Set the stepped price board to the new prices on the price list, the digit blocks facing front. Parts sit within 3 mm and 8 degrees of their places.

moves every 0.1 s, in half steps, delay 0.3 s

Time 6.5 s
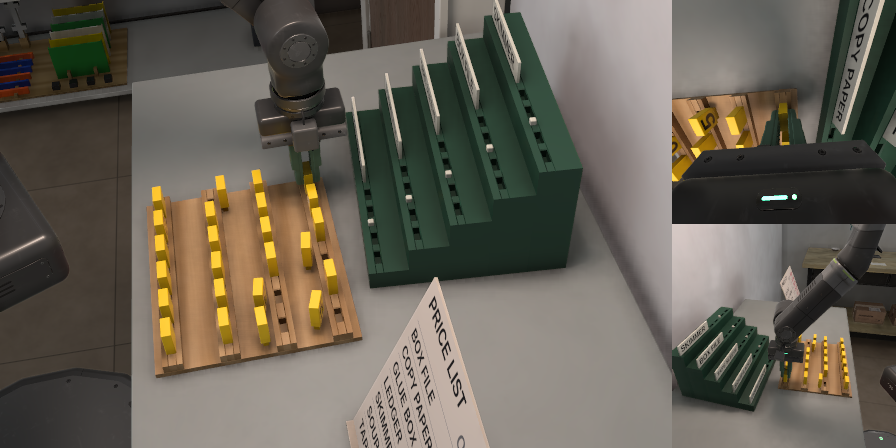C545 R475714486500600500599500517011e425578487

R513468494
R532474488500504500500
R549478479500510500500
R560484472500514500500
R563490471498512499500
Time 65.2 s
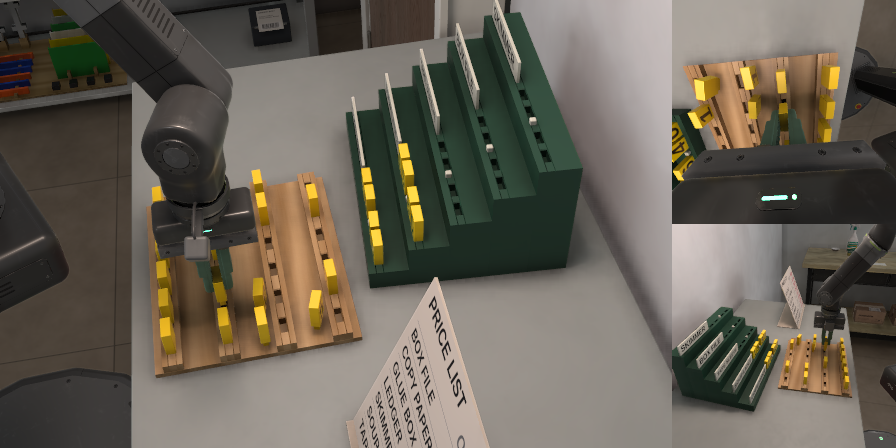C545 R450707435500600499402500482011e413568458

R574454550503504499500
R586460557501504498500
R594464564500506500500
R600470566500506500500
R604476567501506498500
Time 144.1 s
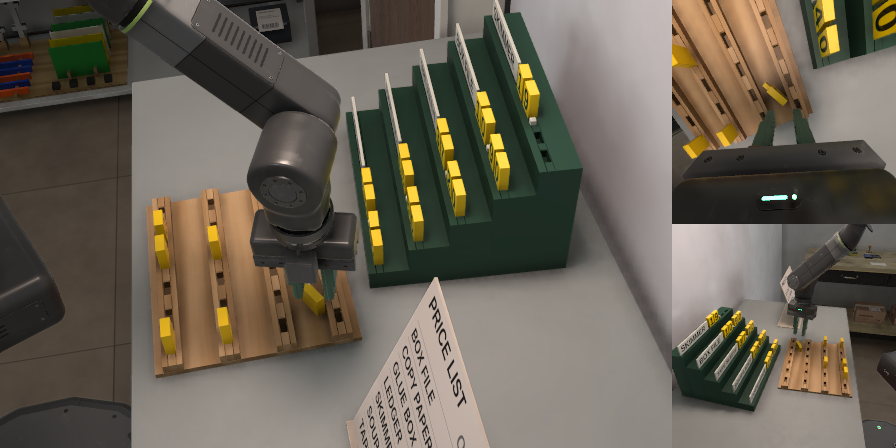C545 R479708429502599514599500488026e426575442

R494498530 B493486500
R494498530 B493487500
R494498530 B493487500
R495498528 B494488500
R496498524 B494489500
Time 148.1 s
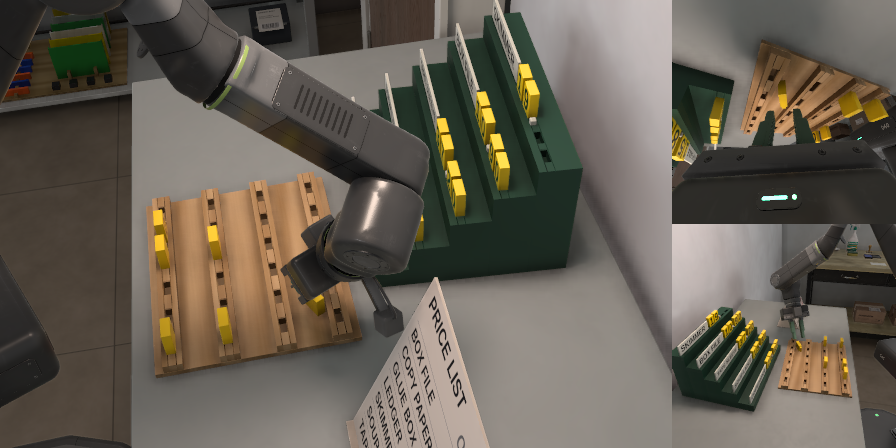C545 R477708435465582546420500440026e441587425

R495522502500502500500
R497526501
R498524499
R498522499
R497518501
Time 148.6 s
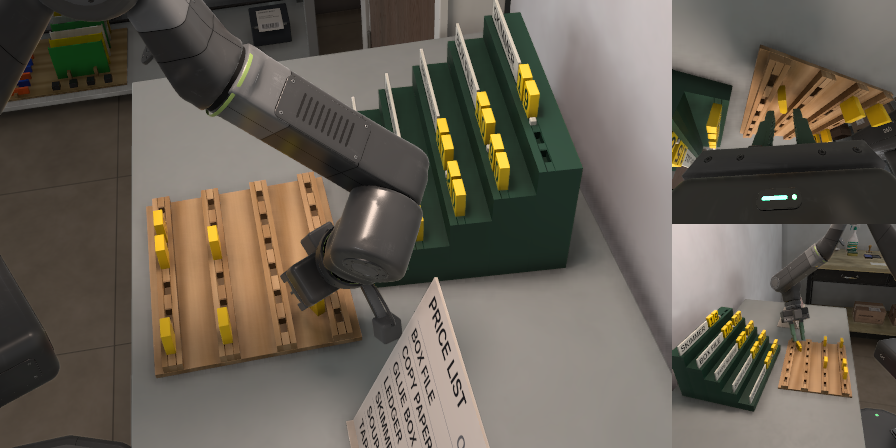C545 R477712436465582546420500440026e442589425

R497510501
R497504501500500500474
hold
hold
hold
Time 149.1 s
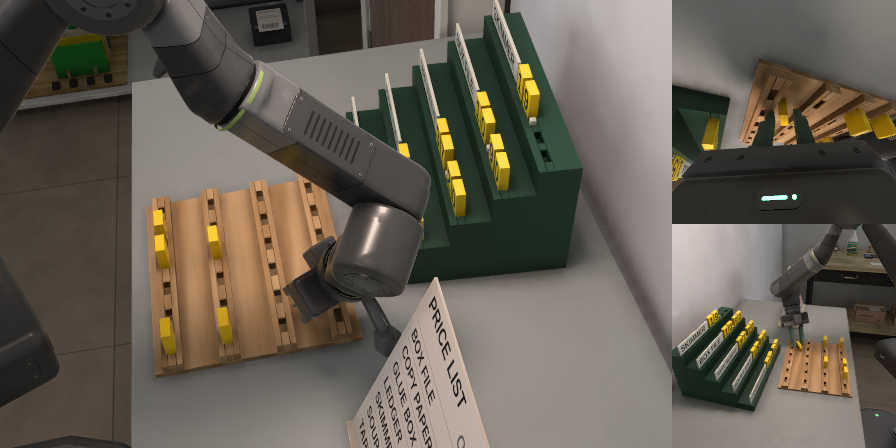C545 R477717436465582546420500440026e445592425

R498496499
R498484499
R497470501
R497460501
R501454503
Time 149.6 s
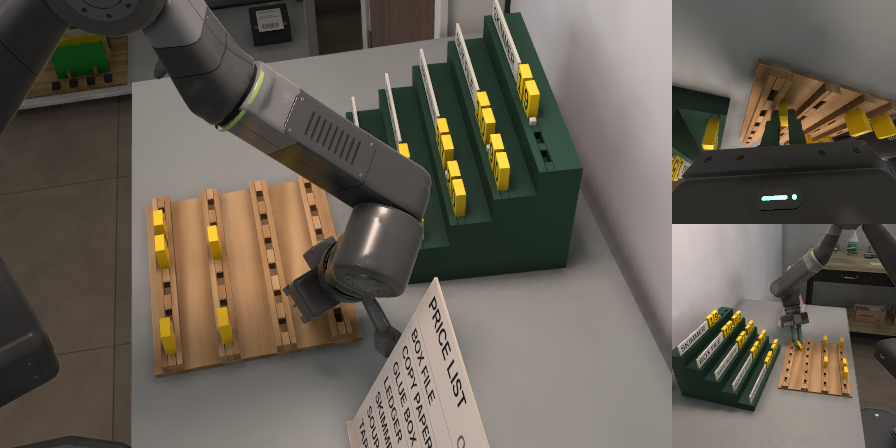C545 R477716435465582546420500440011e446592425

R509452503499498497500
R519450506497492497500
R527450509492482493500
R533450509487472487500
R540450507482454479500
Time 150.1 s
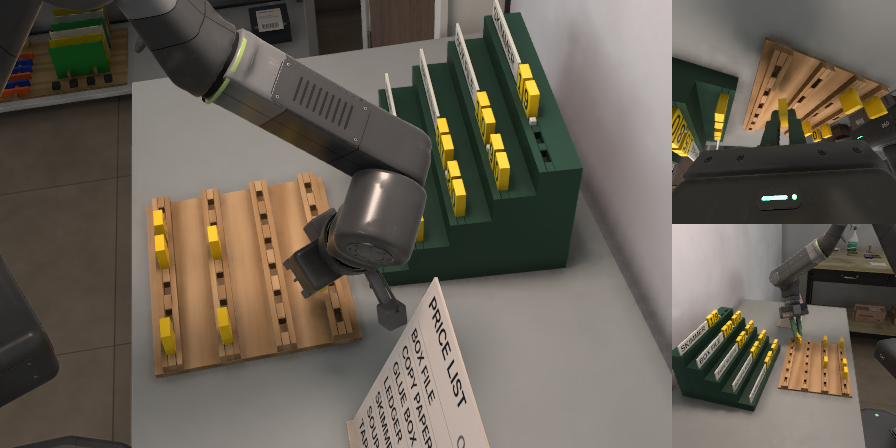C545 R479705436466583545421500439011e440586425

R549450506477438469500
R556452509476424458500
R564452509481414451500
R571452514489410446500
R576452519499408441500
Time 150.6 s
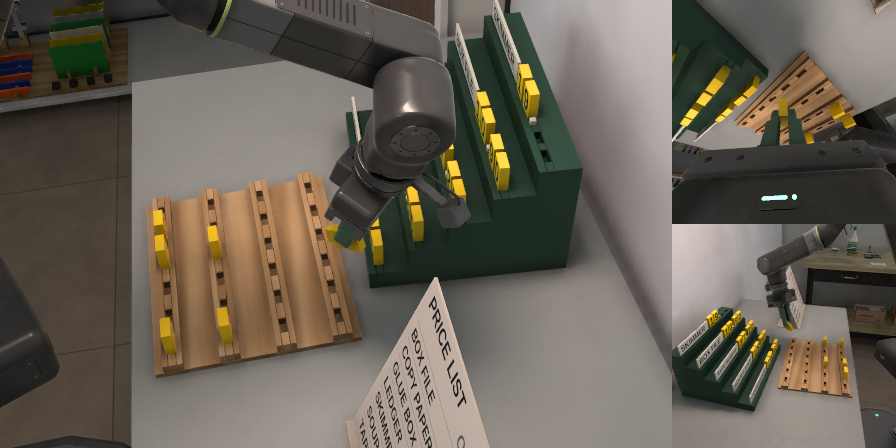C545 R491691438471594517453501412011e435581435

R578452526510408440500
R576454530517408444500
R570460530525414451500
R564464530531420458500
R561468531539420465500
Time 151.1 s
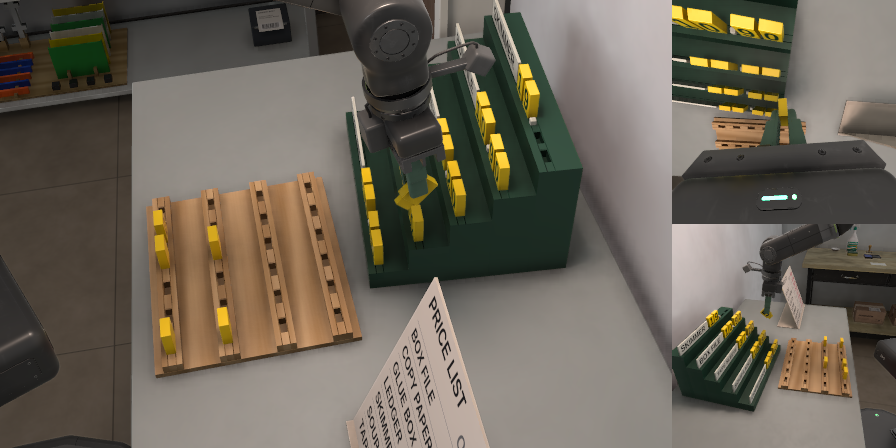C545 R511678444516598509538502408011e424572440

R558468535546418471500
R556470534548420476500
R555474531548426485500
R552480528541438491500
R547488522531456496500
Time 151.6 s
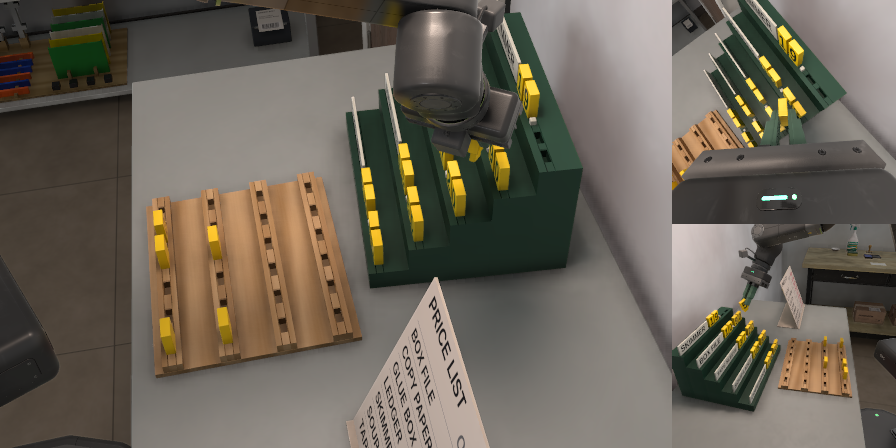C545 R529669453522579557593501462011e431577431

R538496517522472499500
R534502512513486500500
R528508510506494500500
R519514506
R509518505
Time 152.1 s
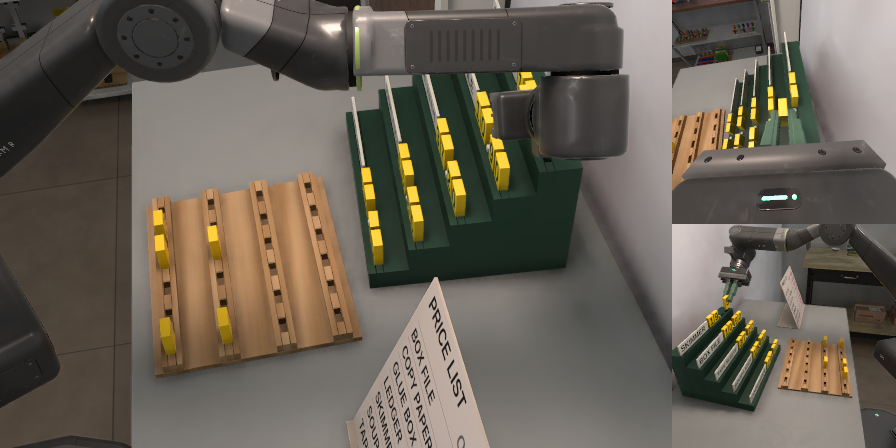C545 R543666459495558581600500506011e454604424

R501518503
R497512501
R498504499
hold
hold
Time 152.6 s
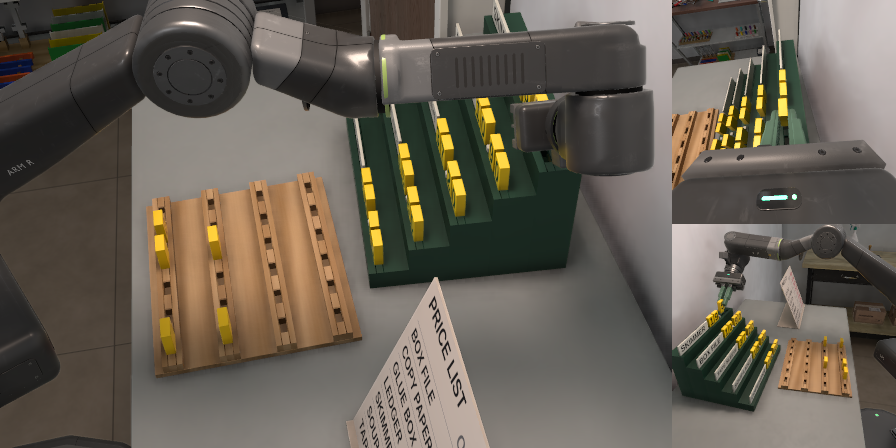C545 R547671461494557582600500508011e459615425

hold
R496504501
R497510501
R498514499
R498516499
R496514501
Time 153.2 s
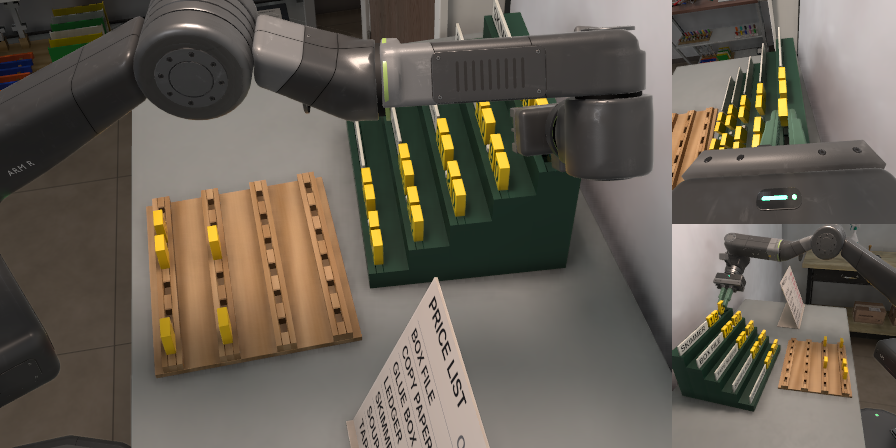C545 R547672460494557582600500508011e459615424

R497512501
hold
R498504499498500499515
hold
hold
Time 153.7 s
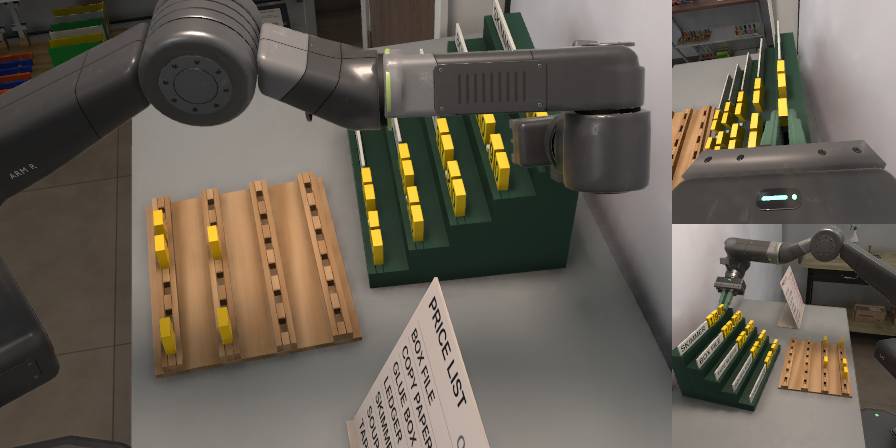C545 R547675460494556582600500508011e460617424

hold
hold
hold
hold
hold
R496498501
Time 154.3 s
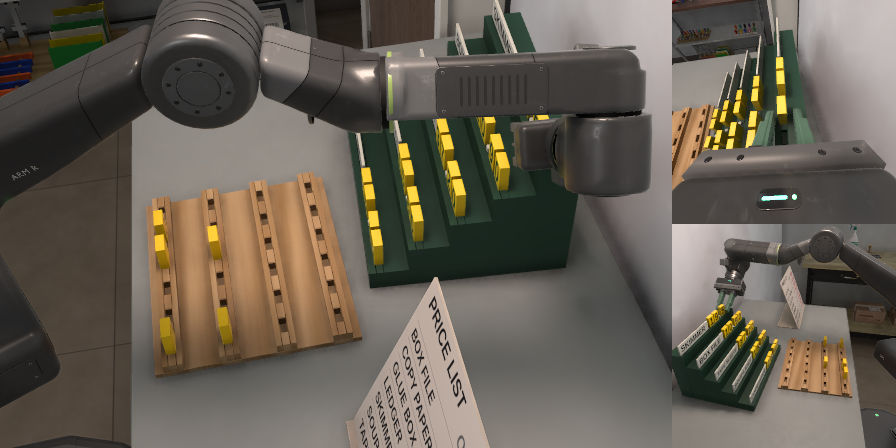C545 R547677460494557582600500508026e460618424

hold
hold
R497484501
R496468501
R491458501
